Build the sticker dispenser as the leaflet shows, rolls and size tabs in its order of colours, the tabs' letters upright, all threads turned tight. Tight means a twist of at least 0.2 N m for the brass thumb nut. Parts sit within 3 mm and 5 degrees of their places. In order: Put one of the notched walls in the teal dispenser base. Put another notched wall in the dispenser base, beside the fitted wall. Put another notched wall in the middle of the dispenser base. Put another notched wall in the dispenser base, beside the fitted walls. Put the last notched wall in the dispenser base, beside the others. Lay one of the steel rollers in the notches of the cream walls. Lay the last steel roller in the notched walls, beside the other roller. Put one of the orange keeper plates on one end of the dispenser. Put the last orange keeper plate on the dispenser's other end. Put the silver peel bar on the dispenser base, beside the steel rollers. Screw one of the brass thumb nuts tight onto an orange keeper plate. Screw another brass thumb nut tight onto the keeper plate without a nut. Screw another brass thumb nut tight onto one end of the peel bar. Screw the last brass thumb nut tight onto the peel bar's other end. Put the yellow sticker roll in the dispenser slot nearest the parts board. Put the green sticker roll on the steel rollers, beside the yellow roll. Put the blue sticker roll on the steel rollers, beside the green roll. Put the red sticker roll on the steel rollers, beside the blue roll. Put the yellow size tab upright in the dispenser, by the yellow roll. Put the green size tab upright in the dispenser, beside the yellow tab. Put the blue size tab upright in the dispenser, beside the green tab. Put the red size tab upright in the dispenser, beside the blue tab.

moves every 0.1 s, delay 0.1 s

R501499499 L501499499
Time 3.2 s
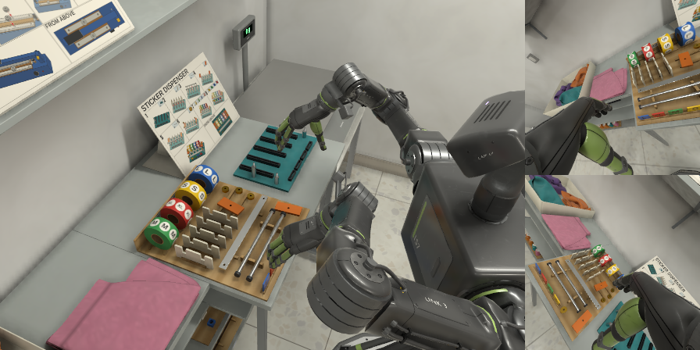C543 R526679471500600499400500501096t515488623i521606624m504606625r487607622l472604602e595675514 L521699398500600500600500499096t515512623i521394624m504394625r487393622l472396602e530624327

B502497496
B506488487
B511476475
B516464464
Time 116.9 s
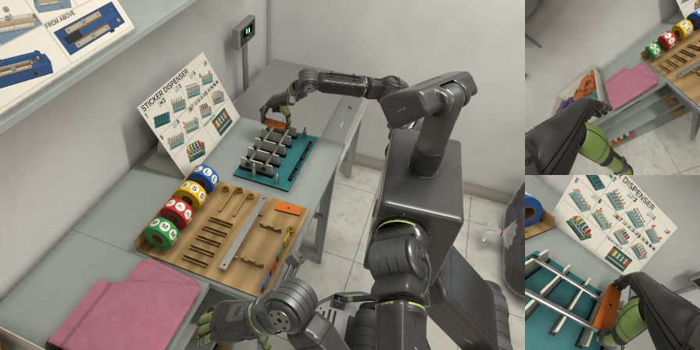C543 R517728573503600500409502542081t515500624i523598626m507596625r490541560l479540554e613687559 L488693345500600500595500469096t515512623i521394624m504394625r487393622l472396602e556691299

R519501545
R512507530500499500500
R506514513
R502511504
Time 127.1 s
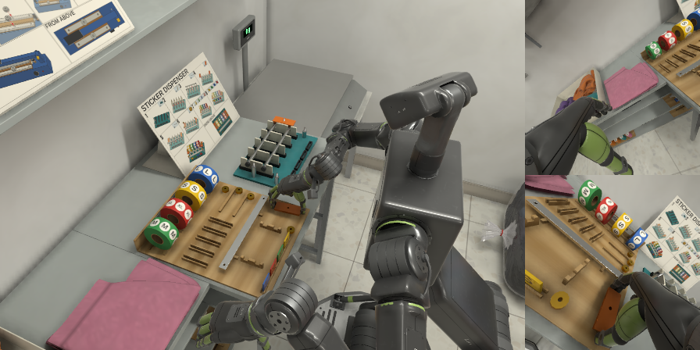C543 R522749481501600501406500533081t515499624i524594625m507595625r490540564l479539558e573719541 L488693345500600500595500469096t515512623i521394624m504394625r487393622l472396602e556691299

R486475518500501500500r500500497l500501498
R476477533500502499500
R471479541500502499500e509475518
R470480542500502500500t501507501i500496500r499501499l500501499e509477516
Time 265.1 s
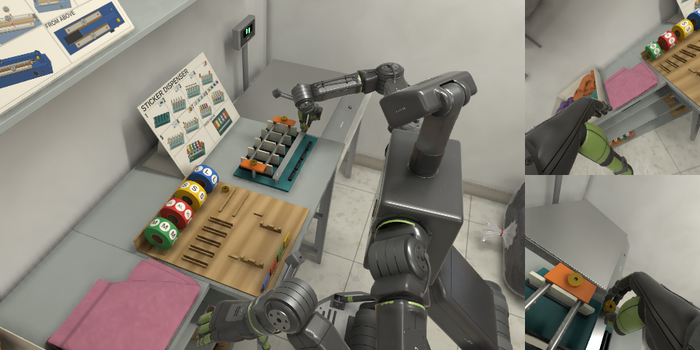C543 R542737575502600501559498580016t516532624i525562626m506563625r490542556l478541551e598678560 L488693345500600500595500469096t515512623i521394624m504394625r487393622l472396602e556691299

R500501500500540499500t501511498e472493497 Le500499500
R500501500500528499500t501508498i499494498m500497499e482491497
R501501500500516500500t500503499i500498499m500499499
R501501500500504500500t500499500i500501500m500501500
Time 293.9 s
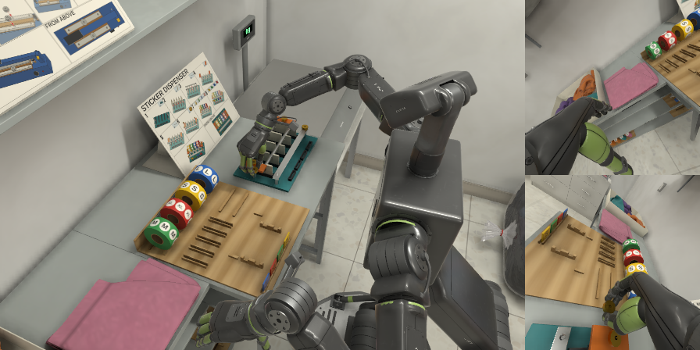C543 R496731507501600500441500419017t515530625i524562627m506561625r489543556l478542551e575670555 L488693345500600500595500469096t515512623i521394624m504394625r487393622l472396602e556691299

R511499502500468500500
R511499502500467500500
R511499502501468500500e482502492
R511499502501468500500e482498491
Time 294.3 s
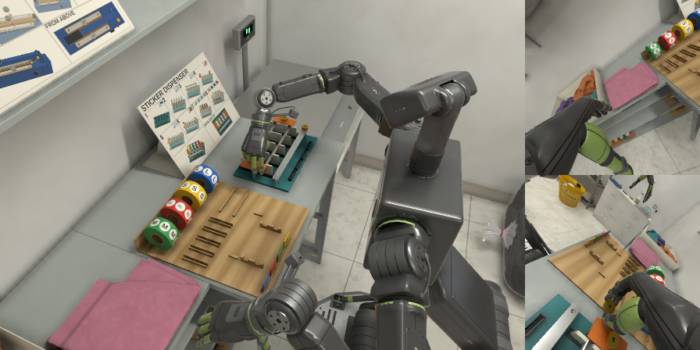C543 R501731508502600500493500400017t515530625i524562627m506561625r489543556l478542551e569673552 L488693345500600500595500469096t515512623i521394624m504394625r487393622l472396602e556691299

R512498503500467500500e483500491
R512498503500468500500e484501491
R512499502501468500500e483499490
R512499502501468500500e484498490
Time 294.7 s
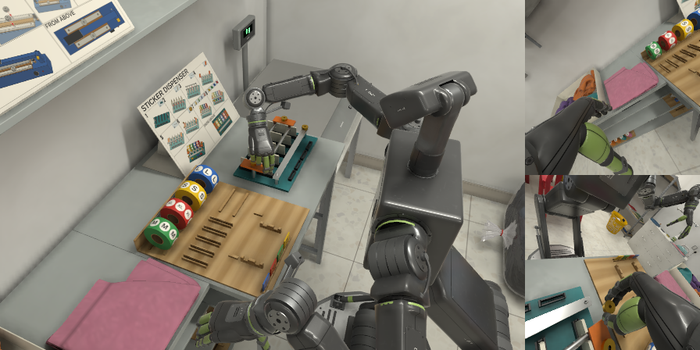C543 R505730509503600500535499406017t515530625i524562627m506561625r489543556l478542551e562673548 L488693345500600500595500469096t515512623i521394624m504394625r487393622l472396602e556691299

R511499502501468500500e486495490
R511499502501468500500e486495490
R512499502500468500500e488494491
R512501502500470500500t502509498
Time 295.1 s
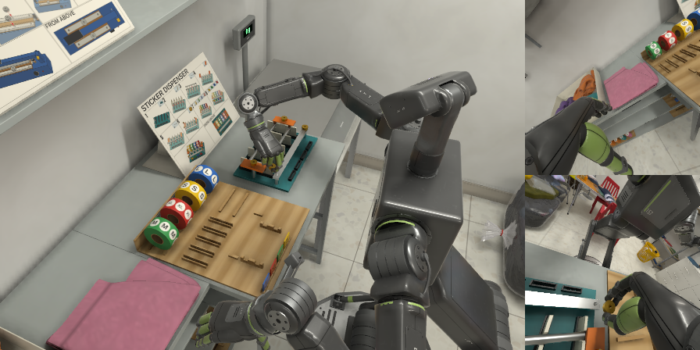C543 R511730510503600501580498440017t515530625i524562627m506561625r489543556l478542551e556671544 L488693345500600500595500469096t515512623i521394624m504394625r487393622l472396602e556691299

R511504502501472500500m500498499l501499500
R508508502500480500500t502508498r500500501l501499501
R505511501500489500500i499493498
R503509501500495500500r500500502
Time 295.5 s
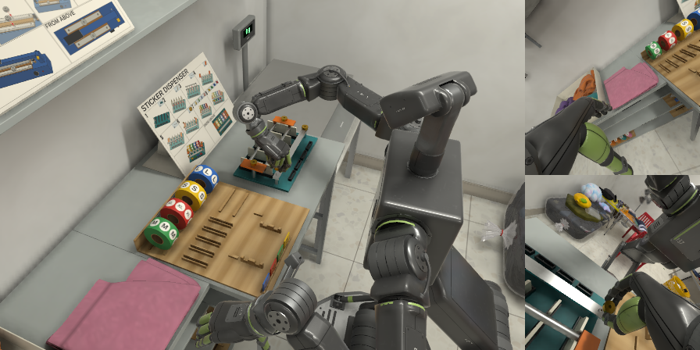C543 R514732510503600501594498466017t515530625i524562627m506561625r490543557l478541552e554672543 L488693345500600500595500469096t515512623i521394624m504394625r487393622l472396602e556691299

R501503501
hold
hold
hold
hold
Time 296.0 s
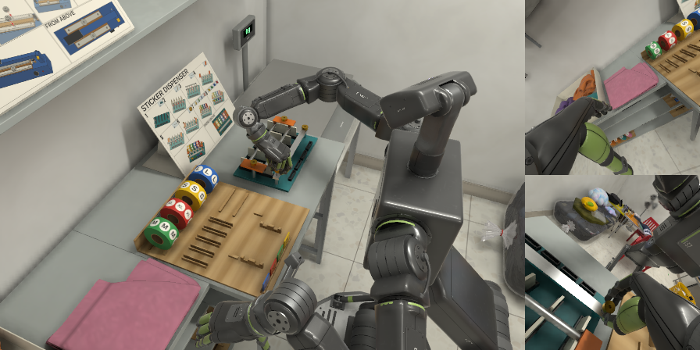C543 R514734511503600501595498468017t515529625i525562627m507561625r490543558l478541552e554673543 L488693345500600500595500469096t515512623i521394624m504394625r487393622l472396602e556691299

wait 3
R500501501501500500500
R499503501502500500500
R499504501
R500504501
R501505500
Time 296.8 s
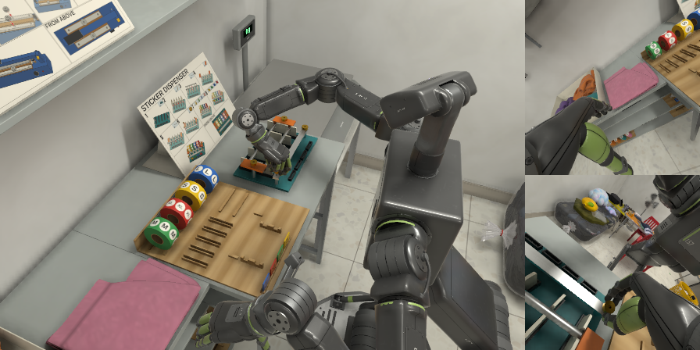C543 R513736511503600503595498468017t515529625i525562627m507561625r490543558l478541552e553673542 L488693345500600500595500469096t515512623i521394624m504394625r487393622l472396602e556691299

R501504500
R501502501t501509498m500499500r500499500l500500501
R501501501
hold
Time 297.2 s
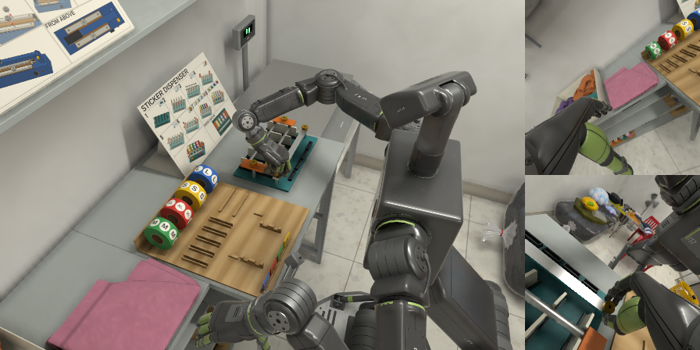C543 R513737511503600503595498468017t515529625i525562626m507561625r490542559l478541553e553674542 L488693345500600500595500469096t515512623i521394624m504394625r487393622l472396602e556691299

hold
R501500500500511501500t502512497i498491497m499498499r500501499l501500499
R500499501500524501500t502514496m499497499r500501498e512498509
R500499501500537501500t502515496i498491497
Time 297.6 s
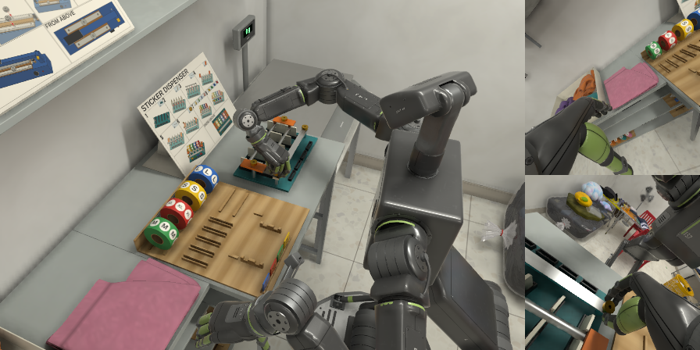C543 R513737511503600503588499452016t515530625i525561626m506561625r490542558l479541552e555674544 L488693345500600500595500469096t515512623i521394624m504394625r487393622l472396602e556691299

R500498501500548501500m500497499l500501499
R500497502500552501500t503514496i498490497e536501522
R500497502500553501500r500501499
R500497502500552501500e545498520
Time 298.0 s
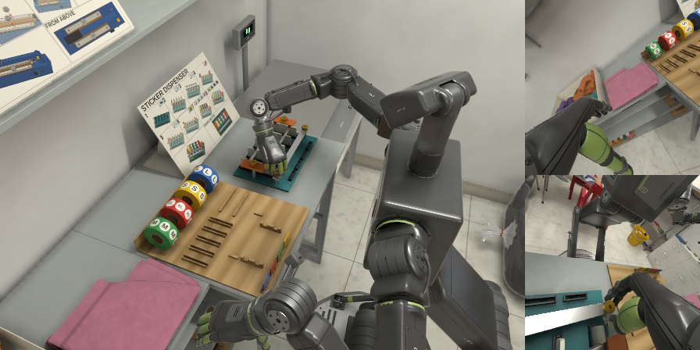C543 R513738511504600503520503402016t514531624i525562626m506562625r490543557l478542551e570675553 L488693345500600500595500469096t515512623i521394624m504394625r487393622l472396602e556691299

R500496502500552502500
R500496502500551502500e544493513
R500496502500550502500e542492510
R500496501500545502500e533491506
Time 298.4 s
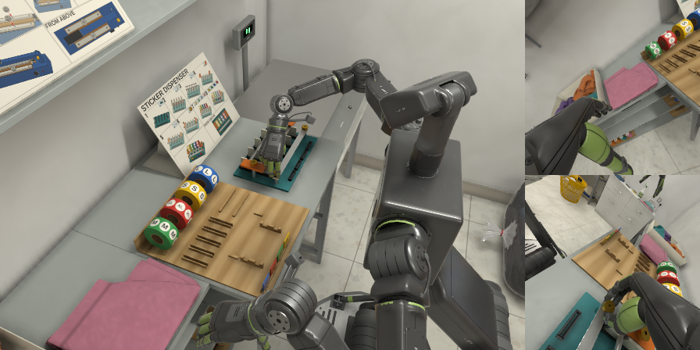C543 R513738511504600503454504411016t514531624i525562627m506562625r490543556l478542551e588673558 L488693345500600500595500469096t515512623i521394624m504394625r487393622l472396602e556691299

R501497501500538502500e524490503
R501497501500534501500t503512497
R501497500500534501500
R501497500500534500500e507505501
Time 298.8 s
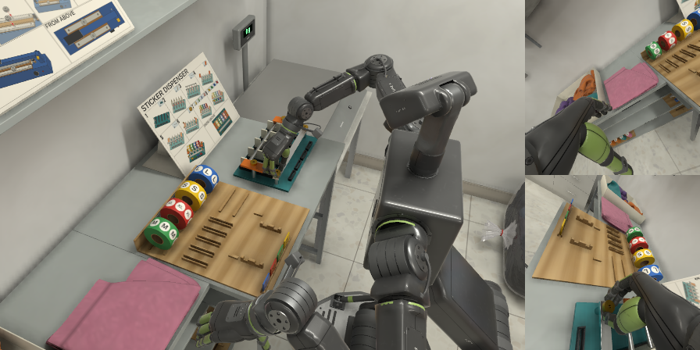C543 R513738511503600503414503449016t515531624i525562627m506562625r490543556l478542551e596670559 L488693345500600500595500469096t515512623i521394624m504394625r487393622l472396602e556691299

R502498500500534500500e504512502
R502499500500537500500t504511497e496517501
R501499500500540500500e488518499 Le500500500
R502499500500544500500t504510498i497490497
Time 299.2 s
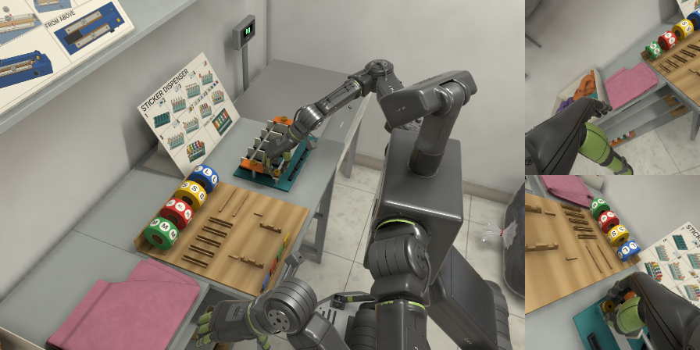C543 R513737511502600502400502503016t515531625i525562627m506562625r490543556l478542551e594676560 L488693345500600500595500469096t515512623i521394624m504394625r487393622l472396602e556691299

R502500500501549500500m500497499
R501500500501548500500t503509498
R501500500501538500500
R501501500501526499500t502506498i499494498m500499499e470499491
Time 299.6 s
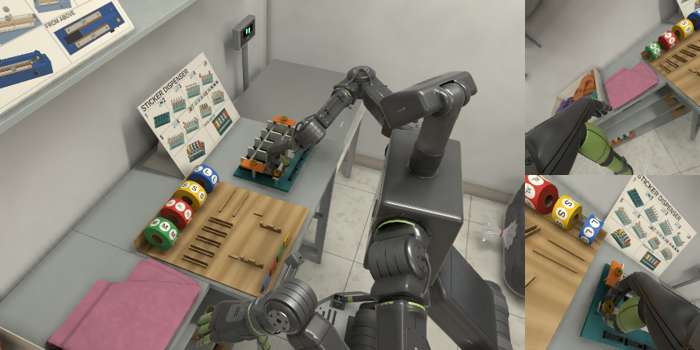C543 R513737511501600502424499564016t515530625i525562627m506561625r490543556l478542551e578680556 L488693345500600500595500469096t515512623i521394624m504394625r487393622l472396602e556691299

R501501500501513499500t500501500i500499500m500501500
R502501500501505498500t500499500i500502500m500502500
R501501500t501497500i500504500m500504500
Rt501493500i500509499m500508500r500499501l500499501
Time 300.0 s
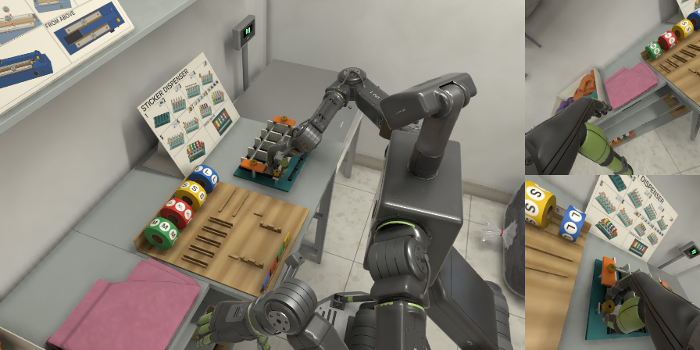C543 R513737511502600503432499573021t515529625i525565627m506564625r490543556l478542551e573679554 L488693345500600500595500469096t515512623i521394624m504394625r487393622l472396602e556691299

Ri499508499r500499502l500500503
Rt500497499i499504499m500507500r500499503l500499504
Ri499499500m501506501r500498507
Ri500498500m501505501l501497504
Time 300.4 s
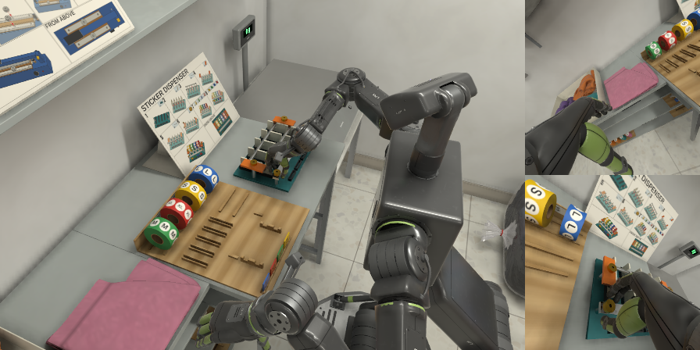C543 R514737511502600503432499573031t516524624i524571626m506569624r490542560l478541555e573679554 L488693345500600500595500469096t515512623i521394624m504394625r487393622l472396602e556691299

R500500501500496500500r500500503l501498503
R500499501499485501500r500500502l501499503
R500498501498472501500m501505501r500500502
R500497502499459500500l500500502
